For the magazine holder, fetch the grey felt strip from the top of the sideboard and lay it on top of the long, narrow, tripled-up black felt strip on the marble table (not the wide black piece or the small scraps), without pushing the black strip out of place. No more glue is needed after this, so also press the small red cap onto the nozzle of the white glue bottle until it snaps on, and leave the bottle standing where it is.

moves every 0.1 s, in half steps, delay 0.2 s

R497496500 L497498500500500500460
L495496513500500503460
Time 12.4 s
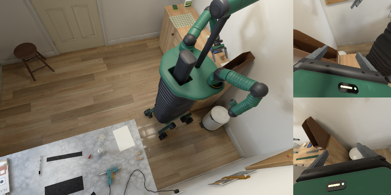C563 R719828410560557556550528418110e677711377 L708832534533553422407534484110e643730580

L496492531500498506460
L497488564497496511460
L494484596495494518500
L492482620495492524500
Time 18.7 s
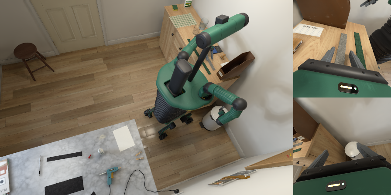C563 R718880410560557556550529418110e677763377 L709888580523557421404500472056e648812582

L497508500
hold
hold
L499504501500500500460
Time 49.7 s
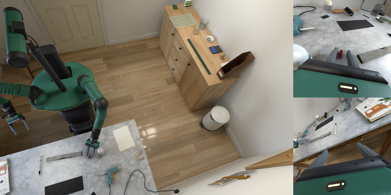C563 R251880351543557430410529468110e227764399 L393902303475557422405500531036e430792383

hold
hold
L501502501
hold
L501502501500500500464
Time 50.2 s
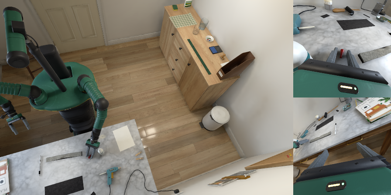C563 R251880351543557430410529468110e227764399 L393903303475557422405500531036e430793383

L500500503
L501498501
hold
hold
hold
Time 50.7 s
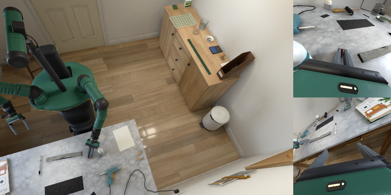C563 R251880351543557430410529468110e227764399 L393903303475557422405500531011e430793383

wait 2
L501488501
L501476501501500499500
L501456501502504493500
L503438506502510487500
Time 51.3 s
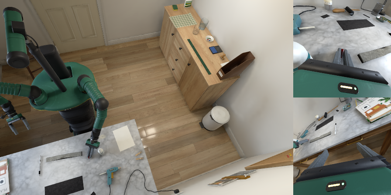C563 R251880351543557430410529468110e227764399 L393901303475557422405500531011e430790383

L507422507506522475500
L511412509511532459500
L514406512514540448500
L517404515517544442500
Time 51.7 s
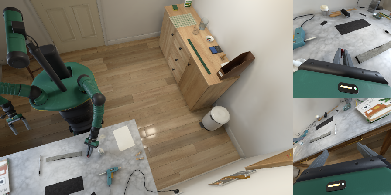C563 R251880351543557429410529468110e227764399 L395886304476565428412516544011e423772387

L519404515517546440500
L524410513517546440500
L529430516516546441500e500466541
L535452517516546441500
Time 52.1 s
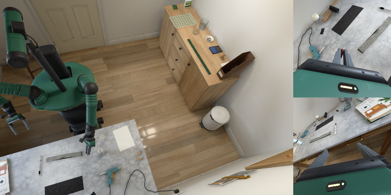C563 R251880351543557429410529468110e227764399 L398866307486581443444541572011e416754398

L535472517516546441500
L536482515516546438500
L536490518516546438500
L538488517514546440500
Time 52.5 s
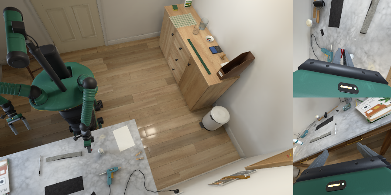C563 R251880351543557430410529468110e227764399 L405860310507589454492546588011e412750401

L538488517516544441500
L538488517516542441500
L535496514513540447500
L529506511511534456500
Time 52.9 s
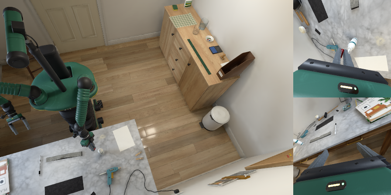C563 R251880351543557430410529468110e227764399 L413858313531585458539529587011e405748399

L522518509509526466500
L517526509506518475500
L511524506503512483500
L506516503502506490500
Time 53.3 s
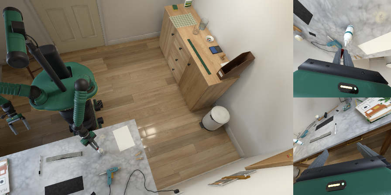C563 R251880351543557430410529468110e227764399 L418861314544578456562510578011e402750395

L504506504
hold
hold
hold
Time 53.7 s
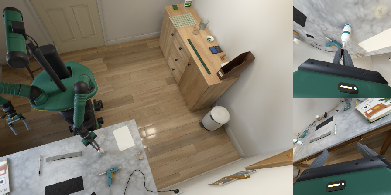C563 R251880351543557430410529468110e227764399 L419864315546577455564506577011e402751394

L500500503500502500500
L500504503
L500508503
L498512504
L500516503
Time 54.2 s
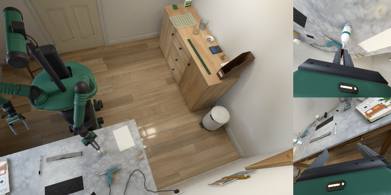C563 R251880351543557430410529468110e227764399 L419865315546577455565506576011e402752393

L500518503
L501520501
L503522503
L503520503
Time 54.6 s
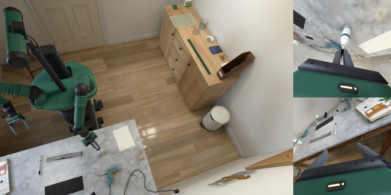C563 R251880351543557430410529468110e227764399 L418869315546577455565506576011e402754390

L501518504
L500514503
L500516503500500500500
L500518503
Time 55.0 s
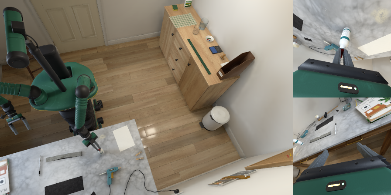C563 R251880351543557430410529468110e227764399 L419873315546576455565506576011e403757388

L500520503
hold
hold
L500516503
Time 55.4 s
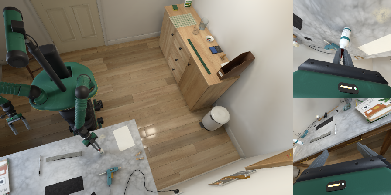C563 R251880352543556429410529468110e227764399 L419873315548575453565506576011e403758387

L500512503
L500504503
L500498503
L500494503
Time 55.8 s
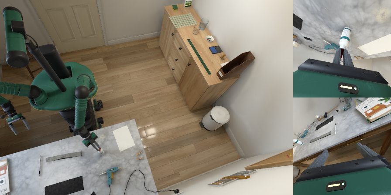C563 R251880352543557429410529468110e227764399 L419873315547575454565506576011e403757388

L500490503
hold
L500492503
hold
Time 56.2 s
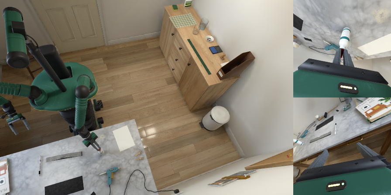C563 R251880351543557430410529468110e228764399 L419872315546577455565506576011e403756389

hold
L501498501
L501502501
L500504503
L500502503500500500539
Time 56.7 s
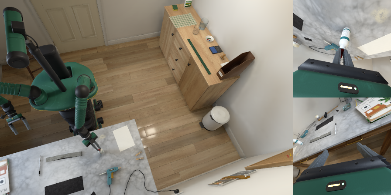C563 R251880351543557430410529468110e228764399 L419872315546577455565506576011e403756389

L501500504
hold
hold
L501498501
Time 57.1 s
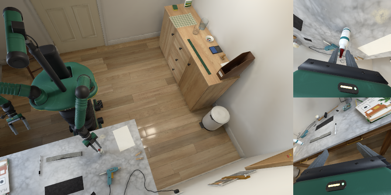C563 R251880351543557430410529468110e227764399 L419873315546577455565506576042e403757388

hold
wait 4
L497490506
L493480510
L485462517
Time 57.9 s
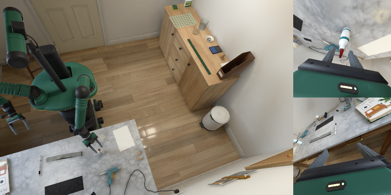C563 R251880351543557430410529468110e227764399 L419873315546577455565506576050e403756389

L479446525
L472428532
L466414534
L465408536
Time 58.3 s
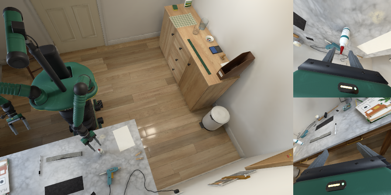C563 R251880351543557430410529468110e227764399 L415864319546576455565506576050e399748396

L466412537500500500500
L475430529
L485454519
L493478510
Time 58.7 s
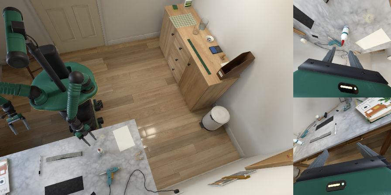C563 R251880351543557430410529468110e227764399 L407846326546576454565506576050e392738411

L500492503
hold
hold
hold
